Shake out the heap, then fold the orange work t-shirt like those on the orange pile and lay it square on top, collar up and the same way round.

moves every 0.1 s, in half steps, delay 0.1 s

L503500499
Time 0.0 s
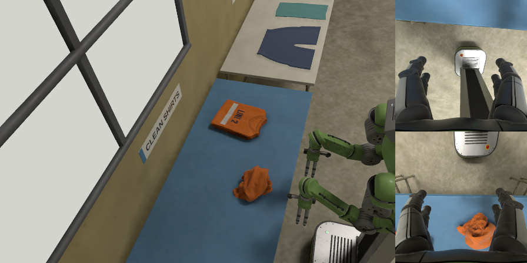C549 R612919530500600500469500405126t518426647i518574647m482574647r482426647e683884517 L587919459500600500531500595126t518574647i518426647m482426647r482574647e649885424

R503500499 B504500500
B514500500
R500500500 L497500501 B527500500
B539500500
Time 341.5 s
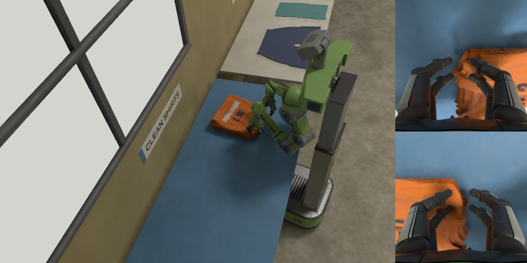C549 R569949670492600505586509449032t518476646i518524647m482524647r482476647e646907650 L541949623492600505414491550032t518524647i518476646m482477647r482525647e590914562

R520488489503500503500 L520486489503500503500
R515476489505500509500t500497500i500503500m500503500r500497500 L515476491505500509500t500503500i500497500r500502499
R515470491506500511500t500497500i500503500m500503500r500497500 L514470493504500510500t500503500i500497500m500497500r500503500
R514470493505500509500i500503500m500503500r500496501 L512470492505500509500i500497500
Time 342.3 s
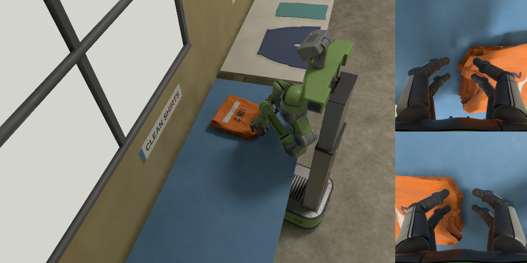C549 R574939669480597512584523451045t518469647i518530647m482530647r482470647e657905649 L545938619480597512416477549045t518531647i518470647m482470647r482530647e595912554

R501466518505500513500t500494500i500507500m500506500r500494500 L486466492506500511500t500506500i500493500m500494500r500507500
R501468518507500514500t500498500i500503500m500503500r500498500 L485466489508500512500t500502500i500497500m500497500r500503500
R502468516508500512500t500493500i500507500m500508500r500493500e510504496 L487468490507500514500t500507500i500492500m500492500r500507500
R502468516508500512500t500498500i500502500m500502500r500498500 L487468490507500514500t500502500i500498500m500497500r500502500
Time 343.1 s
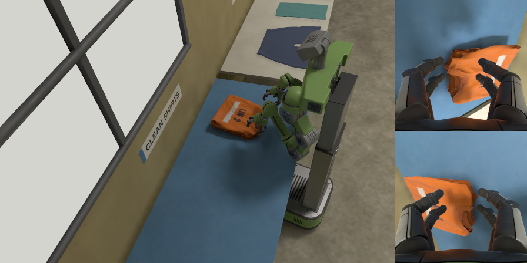C549 R573924676462590522578544454066t518459647i518541647m482540647r482460647e662906646 L538924616463590522422457546065t518541647i518459647m482459647r482541647e598912551

R502468516508500512500t500493500i500507500m500507500r500493500 L487468490507500514500t500507500i500493500m500493500r500507500e511494489
R501466518508500512500t500498500i500502500m500503500r500498500 L487468490508500512500t500502500i500497500m500497500r500502500e514488488
R501466518507500514500t500493500i500508500m500508500r500493500e497514492 L487468490508500512500t500507500i500492500m500492500r500507500e514484486
R500470515508500512500t500493500i500507500m500507500r500493500 L486470492506498511500t500507500i500493500m500493500r500507500e514486488
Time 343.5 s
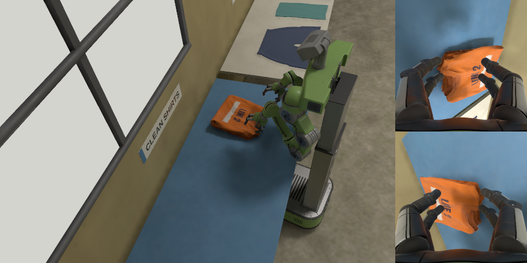C549 R573917680454585527573553457076t518454647i518546647m482546647r482454647e663906644 L535917614455585527427447543076t518546647i518454647m482454647r482546647e601910549

R501482509t500494500 L492480494503500508500
R499494502501500503500
hold
hold
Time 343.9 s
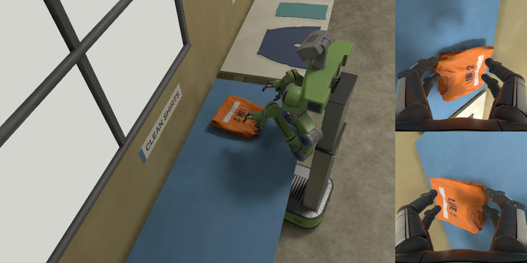C549 R573914682450582529571558459089t518447647i518552647m482552647r482448647e663907643 L533913613451582529429443542089t518553647i518448647m482448647r482552647e603909548

hold
hold
R499500502 L499500502
hold
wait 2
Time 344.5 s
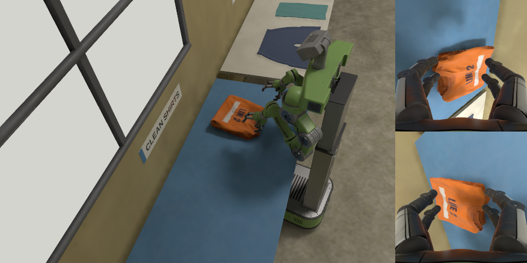C549 R573914682450582529571558459089t518447647i518552647m482552647r482448647e663907643 L533913613451582529429443542089t518553647i518448647m482448647r482553647e602909548

Re506490496 L478506517498498495500t500497500i500501500e484492528
L455512536495500491500t500490500i500510500m500509500r500491500e460496559
L446514542494500489500t500496500i500502500m500501500r500499500
L446514542492500488500t500497500i500505500m500504500r500496500
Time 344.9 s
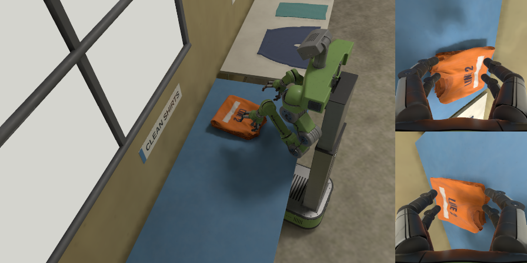C549 R573914682450582529570558459089t518447647i518552647m482552647r482448647e664906643 L526916619455586526426448543077t518546647i518453647m482452647r482548647e595909558

L446512542492500488500i500503500m500504500r500496500
L446510541494500489500t500497500i500504500m500504500r500496500
L449510540494500489500t500498500i500505500m500504500r500496500
L449512540494500489500t500495500i500505500m500504500r500496500
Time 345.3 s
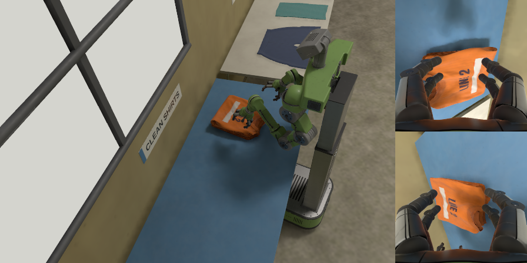C549 R573914682450582529571558459089t518447647i518552647m482552647r482448647e664906643 L514919628464591521422458546073t518545647i518456647m482455647r482545647e582907572

L448512541494500489500t500497500i500505500m500504500r500496500
L448512541494500489500t500495500i500505500m500507500r500493500
L448512541496500490500t500495500i500505500m500505500r500495500
L446512541496500490500t500493500i500505500m500505500r500495500
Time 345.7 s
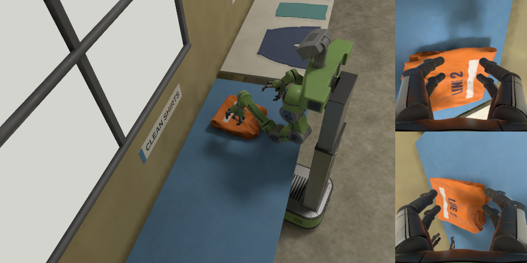C549 R573914682450582529571558459089t518447647i518552647m482552647r482448647e664906643 L503922637472595516418468548062t518540647i518462647m482461647r482539647e569903583

L449512540494500489500t500495500i500505500m500505500r500495500
L449512540494500489500t500495500i500505500m500505500r500495500
L449512540493500491500t500495500i500505500m500505500r500495500
L449512540493500491500t500495500i500505500m500506500r500495500
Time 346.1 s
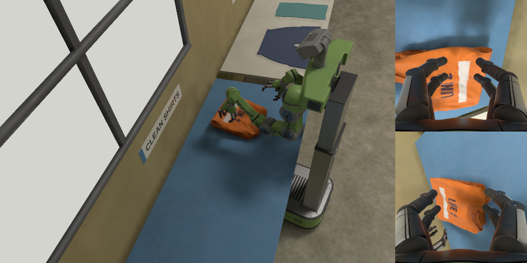C549 R573914682450582529571558459089t518447647i518552647m482552647r482448647e664906643 L491925646481598511416478549050t518533647i518467647m482466647r482534647e556897594

L449512540496500490500t500495500i500505500m500506500r500494500
L452514538496500490500t500495500i500506500m500506500r500494500
L464520530495500491500t500495500i500505500m500506500r500494500
L476526522496500494500t500492498i500511497m500512497r500489497
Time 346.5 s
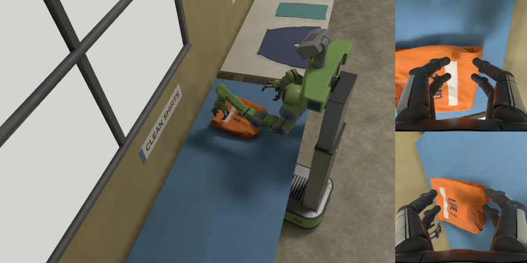C549 R573914682450582529571558459089t518447647i518552647m482552647r482448647e664906643 L481928654490599506414488550038t518527647i518473647m482473647r482528647e544889603

L482530517498500495500t500482494i500525491m500525491r500475491
L482530517496500494500t500498499i500503499m500503499r500497499
L482530517497500492500t500498500i500503500m500503500r500496500
L482528517497500492500t500508504i500488505m500488505r500511505
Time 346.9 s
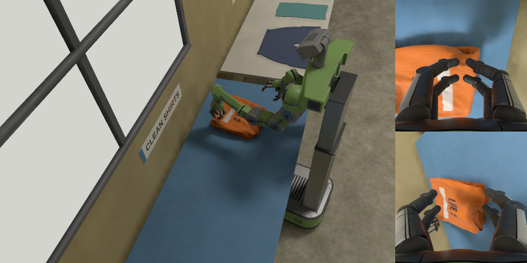C549 R573914682450582529571558459089t518447647i518552647m482552647r482448647e664906643 L477935658495600503414495551018t518519645i518485644m482485644r482516644e538886607

L490526509t500504502
L497522503r500506502
L501520498500500500500m500497500
L501520498i500499500
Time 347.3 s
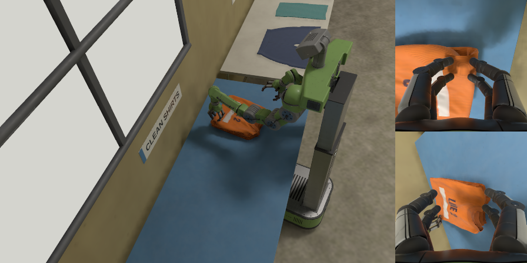C549 R573914682450582529571558459089t518447647i518552647m482552647r482448647e664906643 L476941659498600501414497551029t518523647i518478647m482477647r482522647e536885609

L500520500501500498500
L500520500
L500520500498500499500
L500522500498500499500
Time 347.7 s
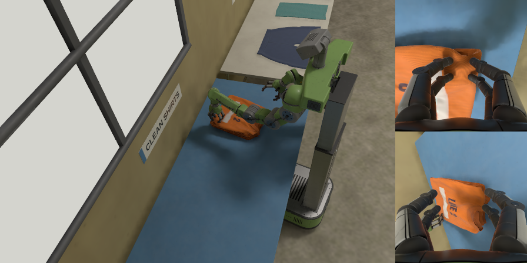C549 R573914682450582529571558459089t518447647i518552647m482552647r482448647e664906643 L475945659499600501414499551029t518523647i518477647m482477646r482522647e535885610

L498520499
L501520498501500498500
L501514498r500501500
hold
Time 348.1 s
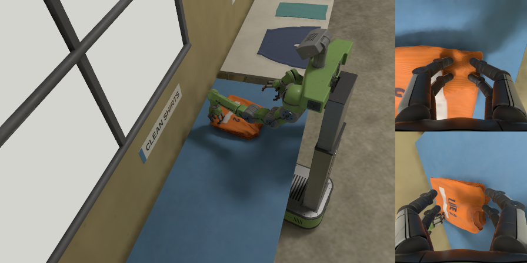C549 R573914682450582529571558459089t518447647i518552647m482552647r482448647e664906643 L475948660500600501414499551029t518523646i518477647m482477646r482522646e535885610

R500500500 L503506497498500499500
hold
hold
hold
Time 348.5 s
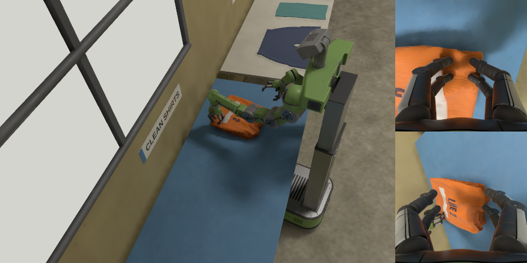C549 R573914682450582529571558459089t518447647i518552647m482552647r482448647e664906643 L475948660500600500414500551029t518523646i518477647m482477646r482522646e534885610

Lr500502501
Lm500501501
L503504497t500503501i500498500m500499501r500504501
L502490496500500500500i500497500
L502474494501500503500t500504500i500496500m500497500r500506500
L503462493t500504500i500496500m500496500r500506500
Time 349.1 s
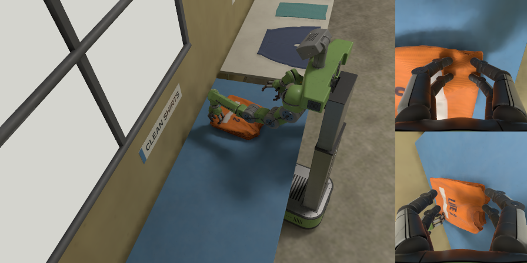C549 R573914682450582529571558459089t518447647i518552647m482552647r482448647e664906643 L475946659499600501414499551034t518525647i518475647m482476647r482525647e535885610

L505456493501500503500t500502500i500498500r500503500
L505454493501500503500t500501500i500498500m500497500
L506458492501500503500t500502500i500497500m500497500r500501500
L513464479504500506500t500503500i500496500m500496500r500502500
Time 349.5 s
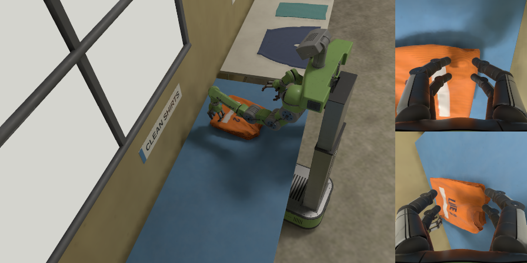C549 R573914682450582529571558459089t518447647i518552647m482552647r482448647e664906643 L476937658497600502414496551040t518528647i518472647m482472647r482529647e537885608

L522470463507500509500t500502500i500498500m500498500r500501500
L527474455506500511500t500504500i500496500m500495500r500504500
L530474454506500511500t500502500i500498500m500498500r500502500
L529474456506500511500t500506500i500494500m500494500r500506500
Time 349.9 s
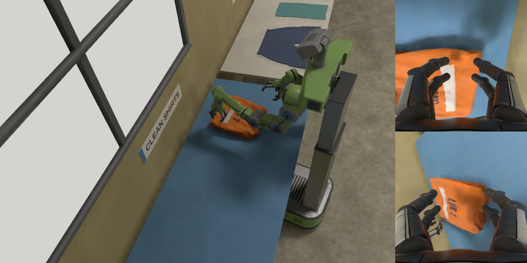C549 R573914682450582529571558459089t518447647i518552647m482552647r482448647e664906643 L480931650489599507415487550047t518532647i518468647m482468647r482531647e545892600

L526474457506500511500t500502500i500498500m500498500r500502500
L526474457504500510500t500506500i500493500m500493500r500507500
L529476456505500509500t500502500i500498500m500498500r500502500
L529474456506500511500t500507500i500493500m500493500r500507500
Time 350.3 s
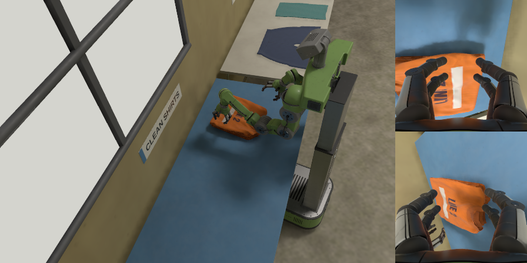C549 R573914682450582529571558459089t518447647i518552647m482552647r482448647e664906643 L486925641480597512416477549057t518537647i518463647m482463647r482536647e554897592

L529474456506500511500t500502500i500498500m500498500r500502500
L529474456506500511500t500507500i500493500m500493500r500507500
L528476458506500511500t500502500i500497500m500498500r500503500
L526476457506500511500t500507500i500492500m500493500r500508500
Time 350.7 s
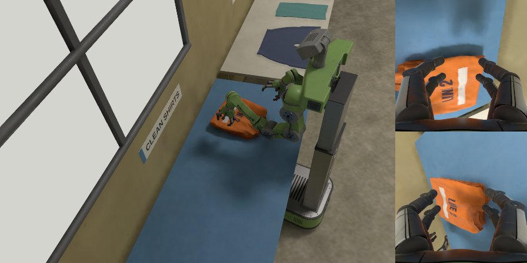C549 R573914682450582529571558459089t518447647i518552647m482552647r482448647e664906643 L492920632471594517419467548068t518542647i518458647m482458647r482542647e563901584

L526474457505500509500t500502500i500497500m500497500r500503500
L528474458505500509500t500507500i500493500m500492500r500507500
L528476458506500511500t500503500i500497500m500497500r500503500
L528476458506500511500t500507500i500493500m500492500r500507500
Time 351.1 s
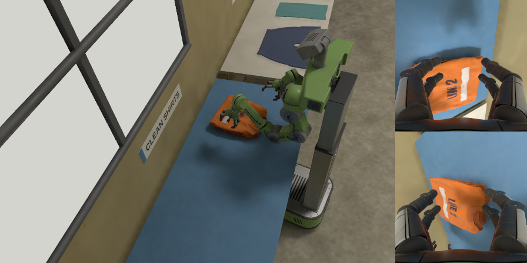C549 R573914682450582529571558459089t518447647i518552647m482552647r482448647e664906643 L497914623464591522422458546080t518548647i518452647m482452647r482547647e572904577

L527476461504500510500
L516486476
L506496492501500503500r500502500
hold
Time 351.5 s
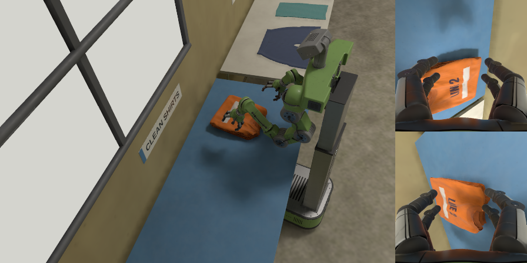C549 R573914682450582529571558459089t518447647i518552647m482552647r482448647e664906643 L501911618459588524424452545089t518553647i518448647m482447647r482552647e577905573

hold
hold
hold
hold
hold
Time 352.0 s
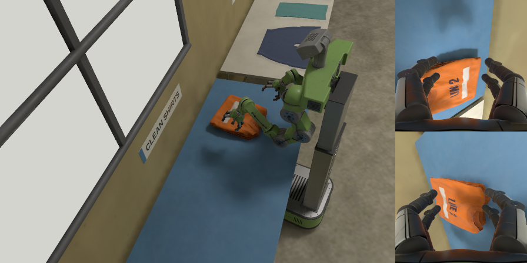C549 R573914682450582529571558459089t518447647i518552647m482552647r482448647e664906643 L501911618459588524424453545089t518553647i518448647m482447647r482552647e577905573

hold
hold
hold
hold
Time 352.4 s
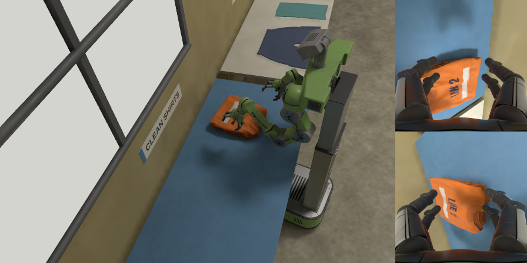C549 R573914682450582529571558459089t518447647i518552647m482552647r482448647e664906643 L501911618459588524424453545089t518553647i518448647m482447647r482552647e577905573

hold
hold
hold
hold
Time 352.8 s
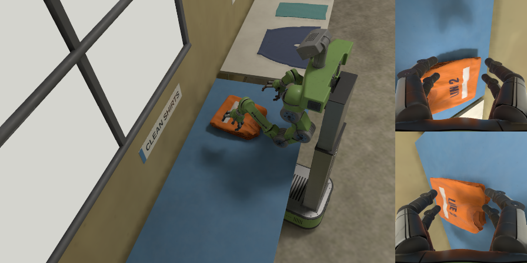C549 R573914682450582529571558459089t518447647i518552647m482552647r482448647e664906643 L501911618459588524424453545089t518553647i518448647m482447647r482552647e577905573

done
